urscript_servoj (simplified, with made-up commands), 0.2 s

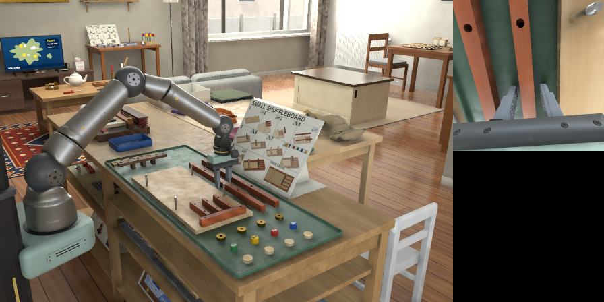R joints 2 49 -27 82 24 55 72, 614 -200 22, 0 0 -100, -96 29 0, 36. Torso joints 407. Base. Camera -558 -1156 693, 73 59 -34, 63 -78 0
servoj([0.0421, 0.8517, -0.4666, 1.4258, 0.4213, 0.9617, 1.2512])
rq_move(172)
set_torso([0.407])
set_base([0.000, 0.000, 0.0000])

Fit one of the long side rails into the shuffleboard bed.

rq_move(255)
set_base([0.000, 0.000, 0.0002])
